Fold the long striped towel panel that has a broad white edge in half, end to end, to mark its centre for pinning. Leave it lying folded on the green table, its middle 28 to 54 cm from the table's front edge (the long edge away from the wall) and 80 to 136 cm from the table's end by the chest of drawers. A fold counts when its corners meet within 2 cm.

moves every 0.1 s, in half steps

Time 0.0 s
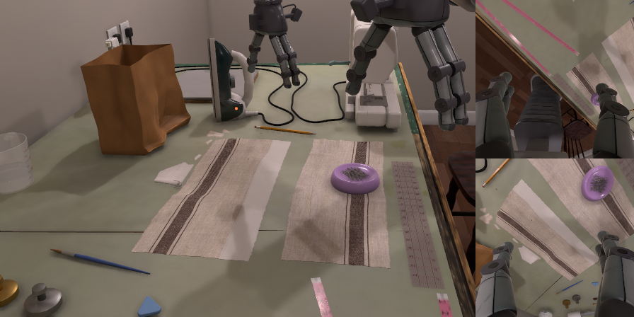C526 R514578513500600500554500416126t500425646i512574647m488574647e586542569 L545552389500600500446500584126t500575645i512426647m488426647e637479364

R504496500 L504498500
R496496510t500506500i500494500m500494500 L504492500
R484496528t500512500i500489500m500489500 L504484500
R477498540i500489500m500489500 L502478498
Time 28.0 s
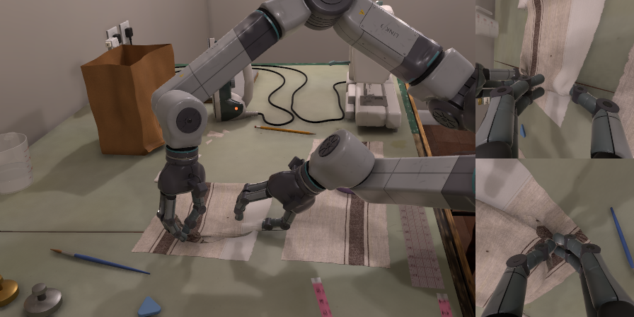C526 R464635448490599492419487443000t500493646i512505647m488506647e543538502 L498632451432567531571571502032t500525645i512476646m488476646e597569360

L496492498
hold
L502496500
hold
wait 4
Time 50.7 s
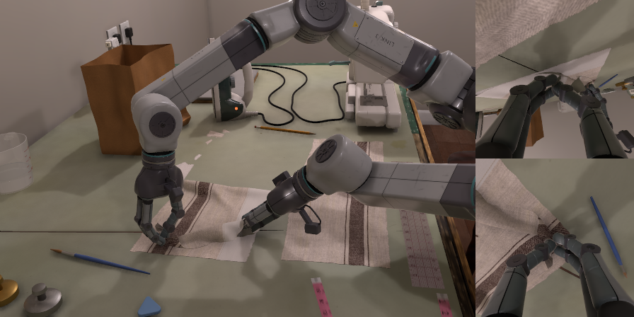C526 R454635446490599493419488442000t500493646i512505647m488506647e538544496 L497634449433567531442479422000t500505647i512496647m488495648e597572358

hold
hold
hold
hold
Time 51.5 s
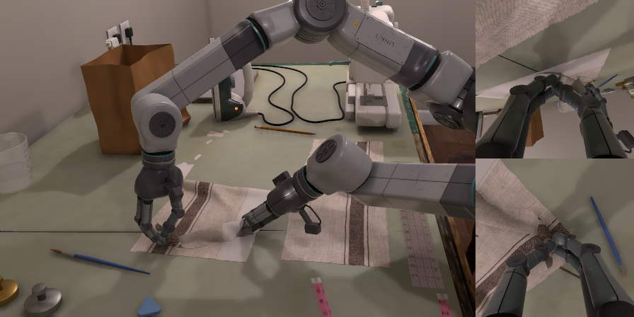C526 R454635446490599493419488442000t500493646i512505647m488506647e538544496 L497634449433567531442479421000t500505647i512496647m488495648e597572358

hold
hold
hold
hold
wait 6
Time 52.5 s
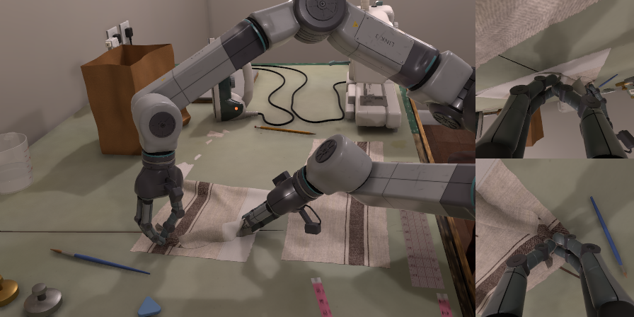C526 R454635446490599493419488442000t500493646i512505647m488506647e538544496 L497634449433567531442479421000t500505647i512496647m488495648e597572358

L504498498510490498500
L504498498520480494500
L502498498524474490500
L502496498524476490500
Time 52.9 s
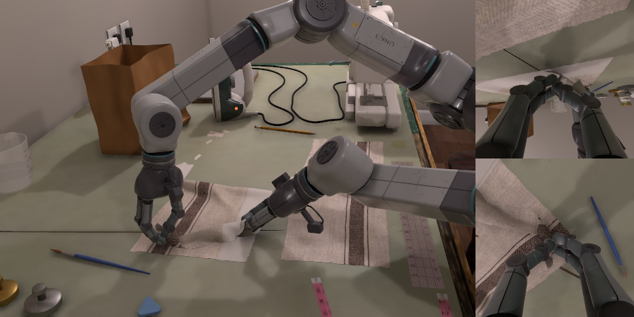C526 R454635446490599493419488442000t500493646i512505647m488506647e538544496 L497634449432567531451490413000t500505647i512496647m488495648e596576357

L502498496524476490500
L502498494524476490500
L502498496526476490500
L502496496524476490500
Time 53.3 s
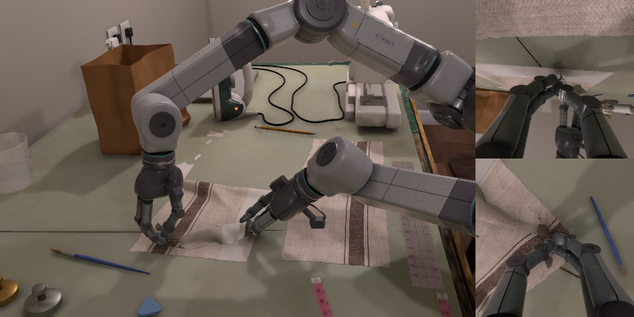C526 R454635446490599493419488442000t500493646i512505647m488506647e538544496 L497634448432567531467510406000t500505647i512496647m488495648e596581355

L502496496524476490500
L500496496524476490500
L500496496524476490500e498520500
L502498496524476490500
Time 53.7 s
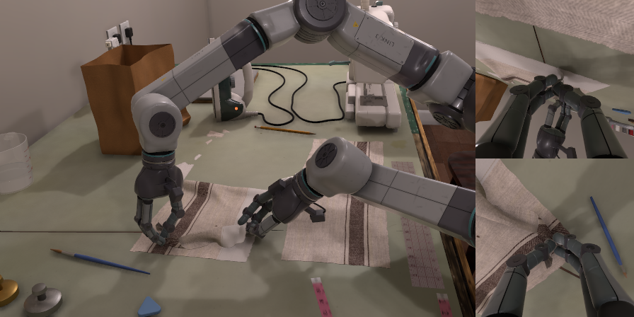C526 R454635446490599493419488442000t500493646i512505647m488506647e538544496 L497634447432567531485528405000t500505647i512496647m488495648e596585354

L502496496524476492500
L502496496524476490500
L502498496524476490500
L502496494524476490500
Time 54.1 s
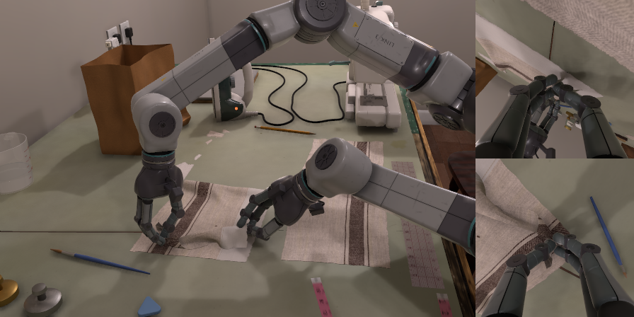C526 R454635446490599493419488442000t500493646i512505647m488506647e538544496 L496634447432567530504545411000t500505647i512496647m488496648e596590353

L502498494526476490500
L502496494524478490500
L502498494524476490500
L502496494522478492500
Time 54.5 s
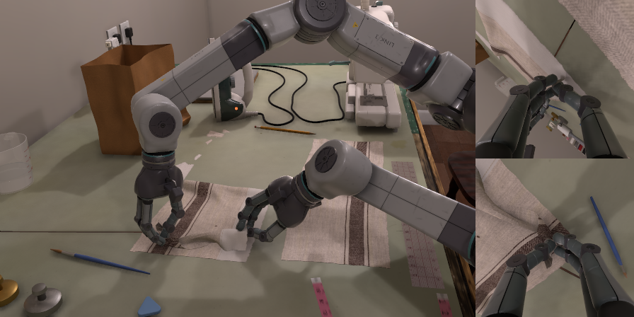C526 R454635446490599493419488442000t500493646i512505647m488506647e538544496 L496634446432567531523559423000t500505647i512496647m488496648e597595353

L502496496514486496500
Le500500504
L502496500502500500500
hold
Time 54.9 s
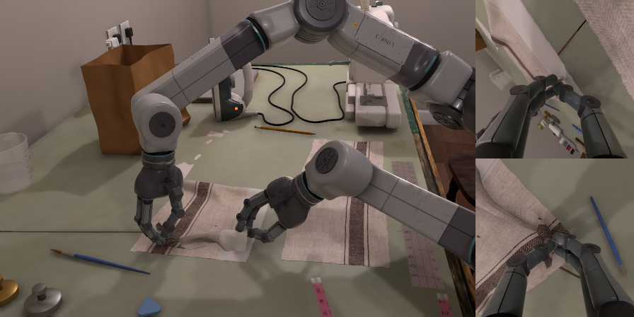C526 R454635446490599493419488442000t500493646i512505647m488506647e538543496 L496634445432566531529563428000t500505647i512496647m488496648e597596352

hold
hold
L504496500
hold
hold
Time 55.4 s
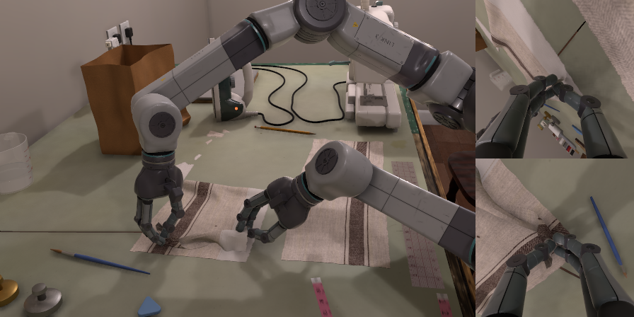C526 R454635446490599493419488442000t500493646i512505647m488506647e538544496 L496634445432567531529563428000t500505647i512496647m488496648e597596352

hold
hold
hold
hold
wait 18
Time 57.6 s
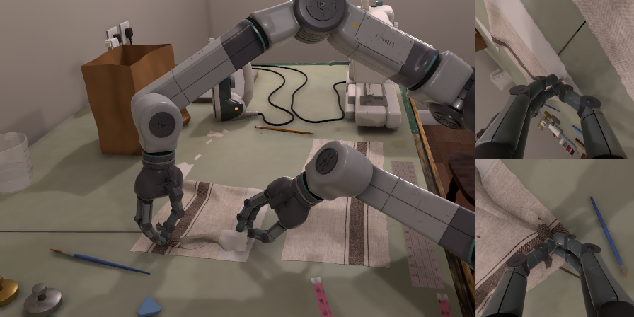C526 R454635446490599493419488442000t500493646i512505647m488506647e538544496 L496634445432567531529563428000t500505647i512496647m488496648e597596352

hold
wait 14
Lt500490495i500508496m500508496
Lt500500497i500499498m500499498
Lt500511499i500489499m500489499
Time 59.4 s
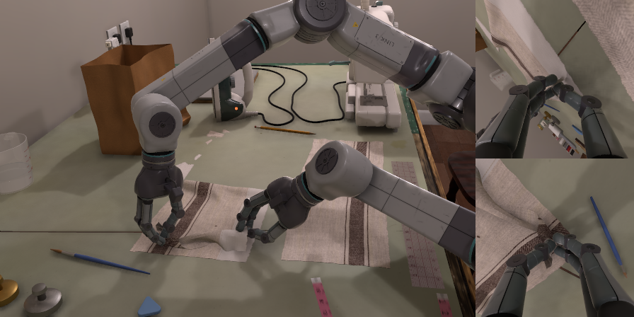C526 R454635446490599493419488442000t500493646i512505647m488506647e538544496 L496634445432567531529563428000t500506646i512496646m488495647e597596352

Lt500514499i500486499m500486499
Lt500515500i500485500m500485500
Lt500508500i500491500m500492500
Lt500503500i500497500m500497500
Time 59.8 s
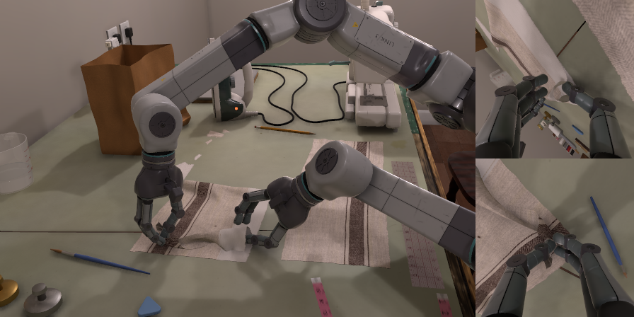C526 R454635446490599493419488442000t500493646i512505647m488506647e538544496 L496634445432567531529563428022t500520645i512481646m488481646e597596352

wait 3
L506496500
L508496498
L512496496
L516498494
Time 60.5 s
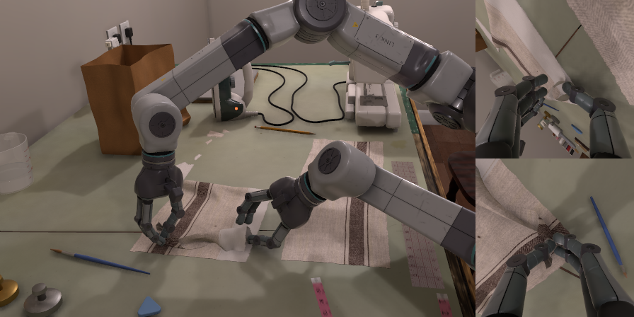C526 R454635446490599493419488442000t500493646i512505647m488506647e538544496 L498634445432567531529563428022t500520645i512481646m488481646e597596351

L522496492
L526496490
L530492490
L532488488
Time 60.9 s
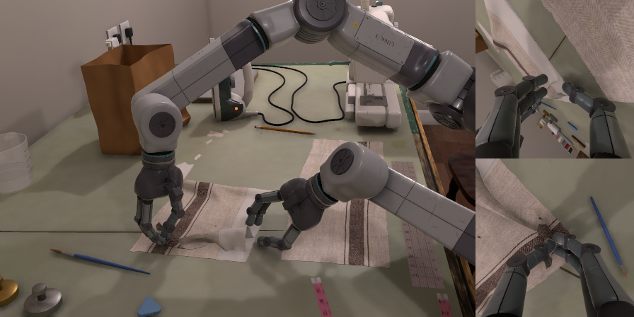C526 R454635446490599493419488442000t500493646i512505647m488506647e538544496 L503634442432567531529563428022t500520645i512481646m488481646e599597347

L532482486
L532478486
L530472486
L526468486
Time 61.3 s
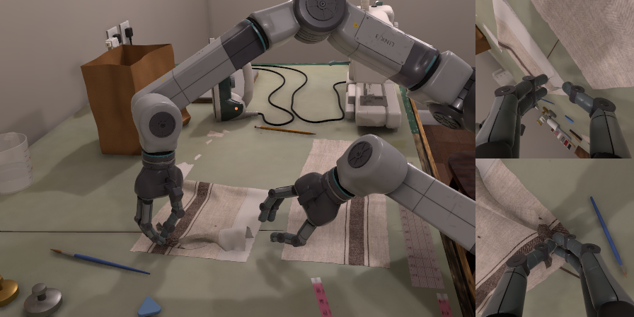C526 R454635446490599493419488442000t500493646i512505647m488506647e538544496 L509629439432566531529563428022t500520645i512481646m488481646e601596341

L520472490e504482486
L510484494
hold
hold
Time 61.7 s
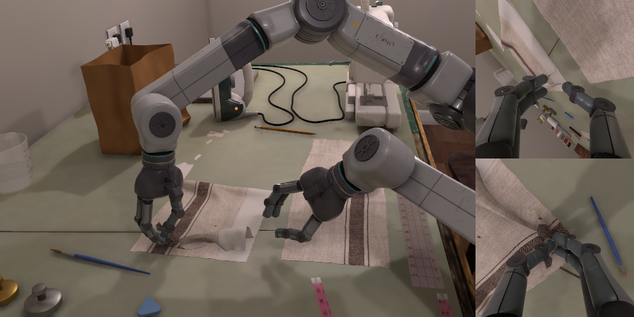C526 R454635446490599493419488442000t500493646i512505647m488506647e538544496 L510627438432567531529563428022t500520645i512481646m488481646e601593339

hold
L498498498510490494500t500505500i500495500m500495500
L492500498520480490500
L488502498526474488500
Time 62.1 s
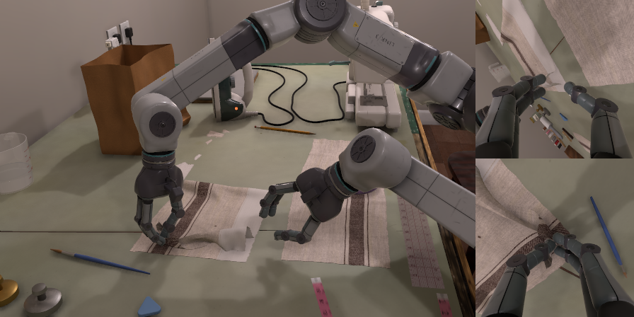C526 R454635446490599493419488442000t500493646i512505647m488506647e538544496 L509627438433567531539568437030t500524645i512478646m488477646e601595340

L488504498526474490500
L488504498526474490500
L488504498526476490500
L488504498526476490500
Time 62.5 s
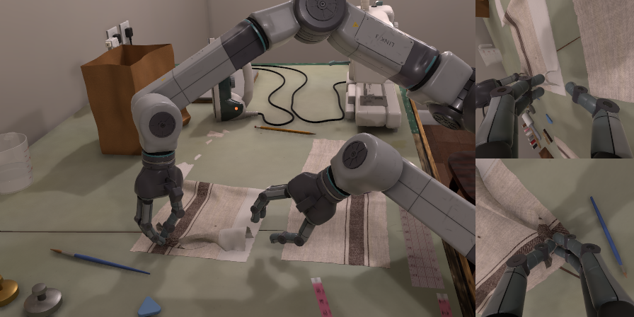C526 R454635446490599493419488442000t500493646i512505647m488506647e538544496 L505629438433567531555573460032t500525645i512477646m488476646e601602342

L486504498524476490500
L484506498524474490500
L482506496524474490500
L484508498524478490500e498518518
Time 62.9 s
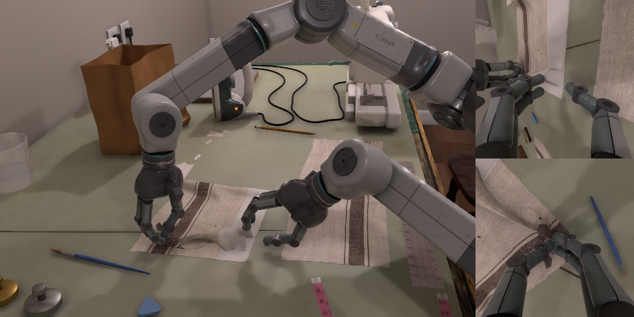C526 R454635446490599493419488442000t500493646i512505647m488506647e538544496 L502631437433567530566573484032t500525645i512477646m488476646e601607346

L482506498520480492500
L482506498516484494500
L482506500514486496500
L482502502510490498500
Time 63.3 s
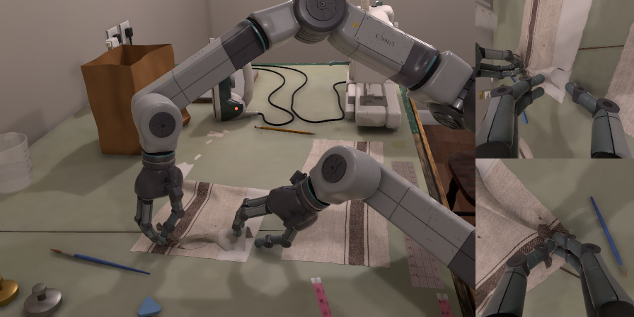C526 R454635446490599493419488442000t500493646i512505647m488506647e538544496 L497633438432567531570571500032t500525645i512477646m488476646e601610349

L482500504504496498500
L480496504
L480494504
L480496502
